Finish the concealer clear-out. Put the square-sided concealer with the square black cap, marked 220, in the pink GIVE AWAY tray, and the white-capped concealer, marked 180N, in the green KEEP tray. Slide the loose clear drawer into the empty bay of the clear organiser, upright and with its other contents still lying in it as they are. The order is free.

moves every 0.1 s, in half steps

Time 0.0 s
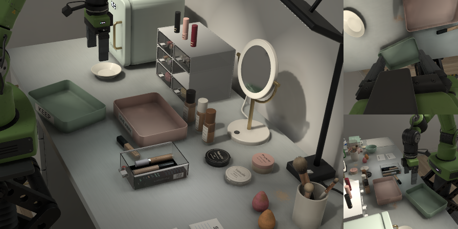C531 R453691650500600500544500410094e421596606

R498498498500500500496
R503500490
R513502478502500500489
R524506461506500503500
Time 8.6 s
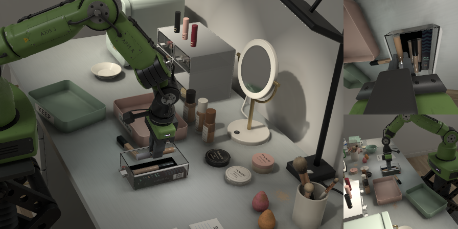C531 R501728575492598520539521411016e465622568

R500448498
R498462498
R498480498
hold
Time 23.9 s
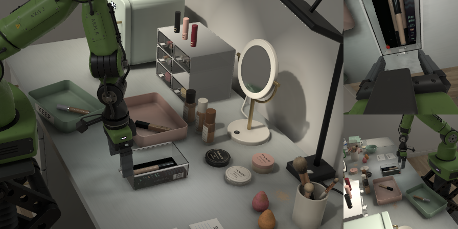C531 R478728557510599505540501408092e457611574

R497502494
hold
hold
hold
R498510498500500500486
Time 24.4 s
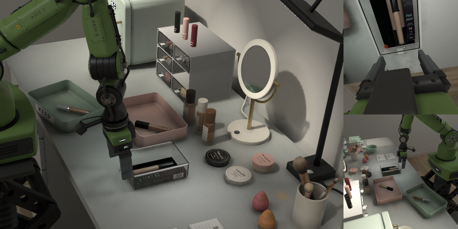C531 R478728557510599505540500408092e457611574

R498522498500500500467
R500532498
R500534500498498500465
R498528500
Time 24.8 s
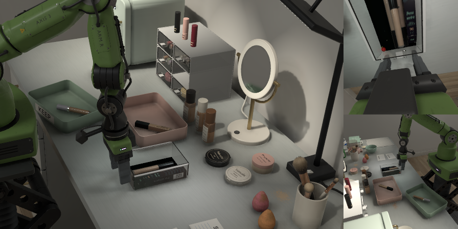C531 R478736557509599504541500409054e461617574

R500520502
R502514500
R502512500
hold
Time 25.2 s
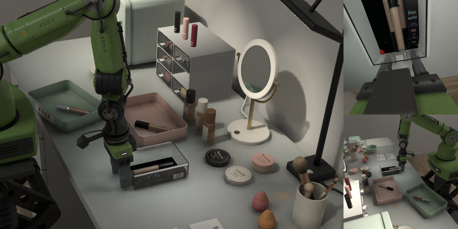C531 R479739557509599504541500409054e463621574

hold
R498498500500500498460
R498498500500500498460
R498498500500500500460
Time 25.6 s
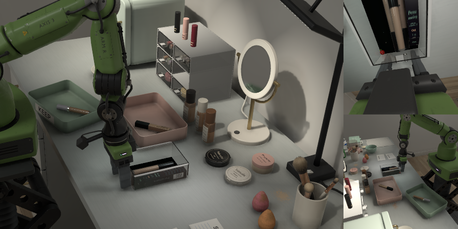C531 R479739557510599504541499409053e464621574

hold
R500498500500500500460
R500498498500500500490
R498496500500500500490
R500488500500500500490
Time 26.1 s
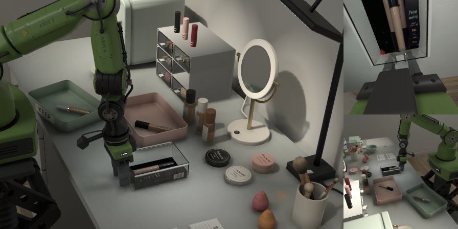C531 R479739557510599504541499409037e463621574

R502480500
R504472501502500498500
R504470501
R504472501
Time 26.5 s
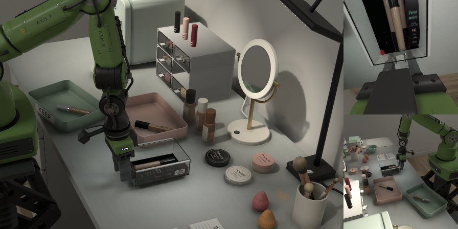C531 R480734557510599504541500409037e461617574

R504478501501500496500
R502486500
R500492500
hold
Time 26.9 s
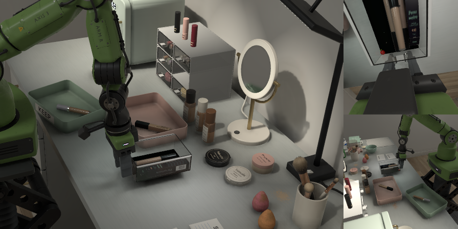C531 R480732557510599504541500409037e460614574

hold
hold
R506488503e497496508
R515480506
R523474511
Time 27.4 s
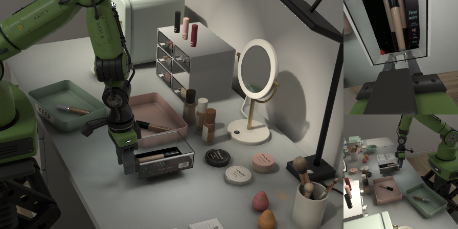C531 R482729558510599504541500409037e459613575

R524470513
R526468518503500496500
R525468524
R517472537
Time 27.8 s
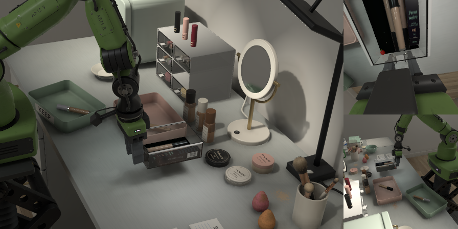C531 R488723563511599505540500409037e456610577

R505478549
R492488559
R483494568
R480496570502498500500
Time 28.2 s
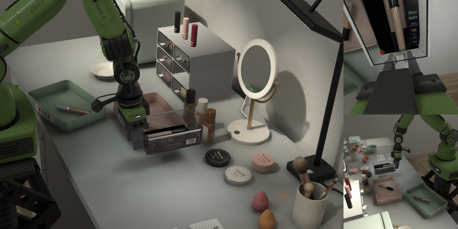C531 R486722577511599505540500409037e452607585

R480496572
R478496570502498498500
R478496572
R480496570
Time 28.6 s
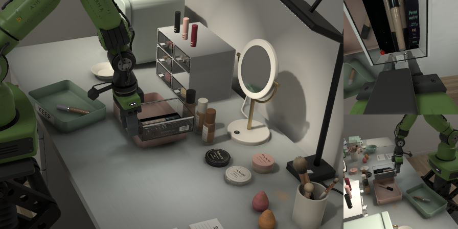C531 R482722592511599506541501409037e447606593

R480496572502498500500
R480496572
R478496570502498498500
R478496570e472504541
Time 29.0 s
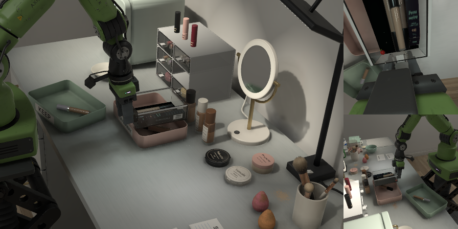C531 R477722608510599506542502409037e442606601

R480496572
R480496570502498498500
R478496570
R478496570
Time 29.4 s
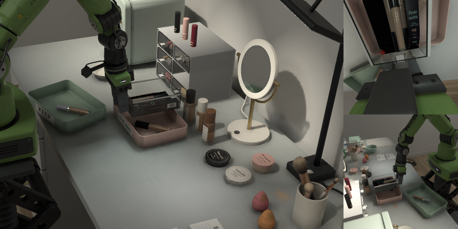C531 R473722624510599507543502410037e437607608

R480496570504498499500
R482496570
R487496567
R496498560
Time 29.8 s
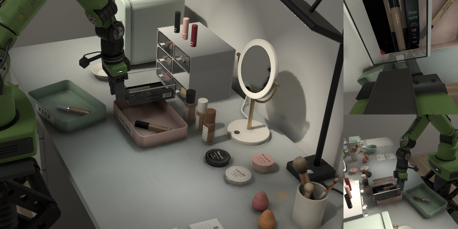C531 R470722639509599508543503410037e433610614

R509498554
R518500543503498494500
R526500534503498490500
R529500524501500490500
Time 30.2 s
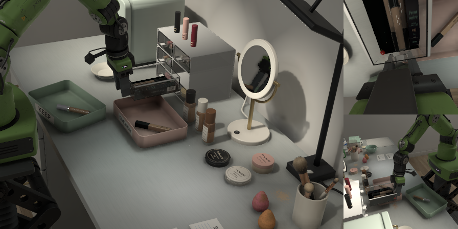C531 R474723649513599509544502410037e433614618

R528498518501502490500
R523500511501500492500
R517498506501500494500
R510496501
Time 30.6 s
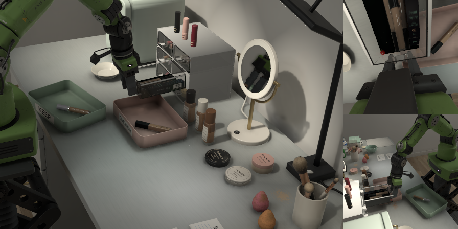C531 R479724651517598508544500410037e434617620

R504496499
hold
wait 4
R501494496
hold
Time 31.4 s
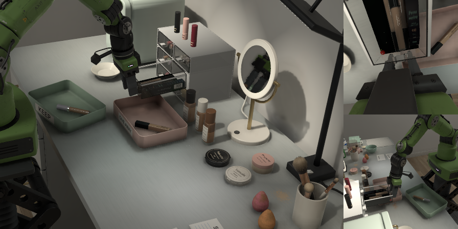C531 R479724651517598508544500410037e434617620

hold
hold
R502498500
R503500505
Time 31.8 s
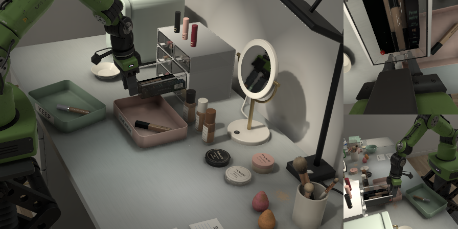C531 R479724651516598508544500410037e434618620

R505500507
R505500507
R504502503
R504504503
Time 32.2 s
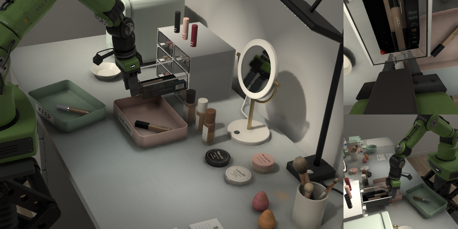C531 R480725653517598508544500410037e435619621

R506502503
R506502501
R504502501
R506502501
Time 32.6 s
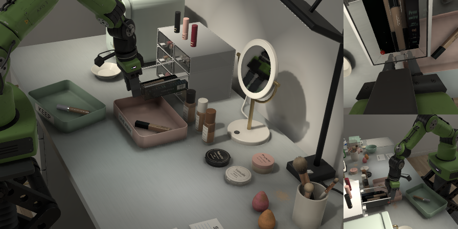C531 R482726654517598508543500410037e436621621

R508498501
R508496501500500502500
R508494503
R508494503500500502500
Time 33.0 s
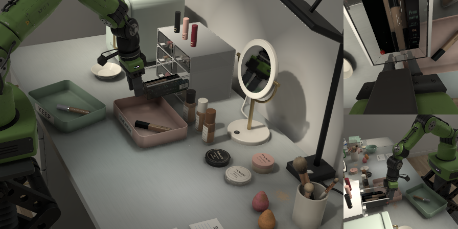C531 R484726655516598508543500410037e437623621

R506494501
hold
hold
hold
R510492503499500504500
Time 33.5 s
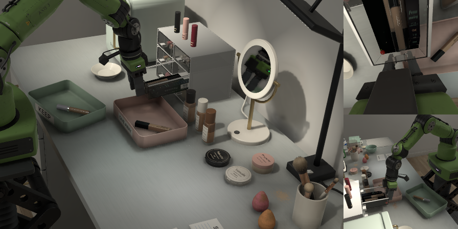C531 R484726655516598508543500410037e438623621

R521490509497498506500
R529490512497498506500
R532488515499500504500
R536490517499500504500
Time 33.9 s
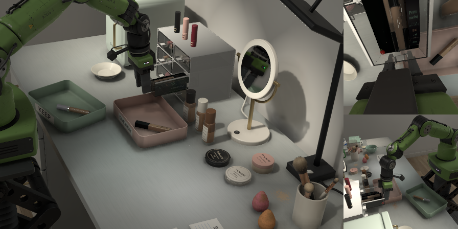C531 R490724658512599505544500410037e442628620

R538492517
R538494517
R538494517502500500500
R532496515
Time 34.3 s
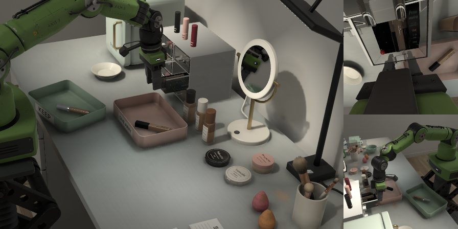C531 R498723662510599505544500410037e448638619

R523498509500500500513
R510498503
hold
hold
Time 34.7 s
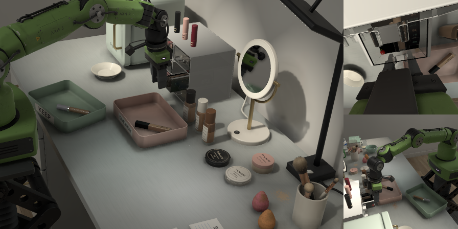C531 R502723664510599504544499410037e450644619

hold
hold
R500496498
R508498501505500493500
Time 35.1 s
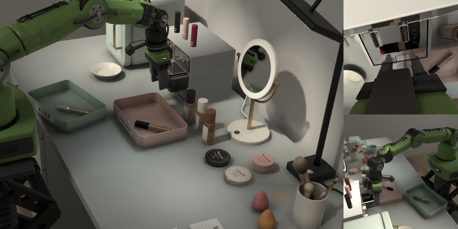C531 R502723664511599505544500410050e450644619

R517500506508500483500
R525500511511500475500
R530502514514500472500
R534502515516500470500
